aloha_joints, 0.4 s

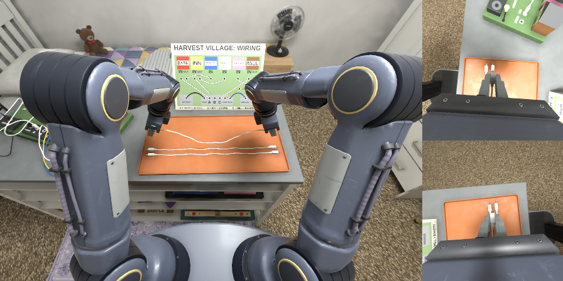R joints -22 36 -14 95 -40 64 -58, 481 -231 140, 1 -40 -91, -100 -1 -1, 11. L joints -37 40 -34 95 -26 60 -67, 479 223 142, 0 41 -91, 100 0 0, 11. Torso joints 539. Base. Head 0 54. Camera 37 0 696, 58 0 -81, 0 -100 0
[-0.644, 0.705, -0.598, 1.656, -0.450, 1.044, -1.164, 0.10, -0.389, 0.631, -0.247, 1.665, -0.690, 1.117, -1.008, 0.10, 0.539, 0.000, 0.000, 0.000, 0.000, 0.951]

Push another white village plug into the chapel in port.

[-0.633, 0.431, -0.551, 1.802, -0.353, 1.067, -1.266, 0.00, -0.325, 0.373, -0.175, 1.817, -0.513, 1.107, -1.143, 0.00, 0.539, 0.000, 0.000, 0.000, 0.001, 0.950]
